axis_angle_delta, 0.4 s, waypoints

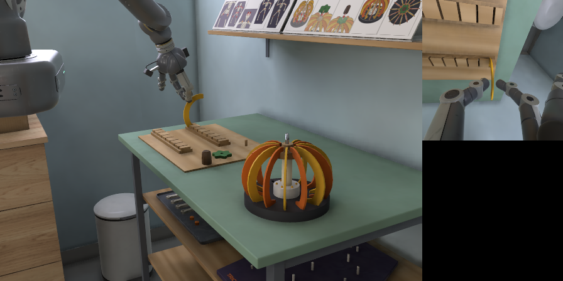R 512 671 133, 34 19 -92, -26 96 11, 13, tips 0 -19 176, 30 125 157, 0 17 178, -30 124 157. Base. Camera 232 -800 414, 23 93 -29, 97 -25 -3

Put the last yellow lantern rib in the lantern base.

position: 0.3 0.3 -2.0; rotation: -0.89 -0.35 -0.30 1.7; gripper: 1.2; thumb: 0.0 0.0 0.0; index: 0.0 -0.1 0.1; middle: 0.0 0.0 0.0; ring: 0.0 -0.1 0.1
base: 0.1 0.0 0.0
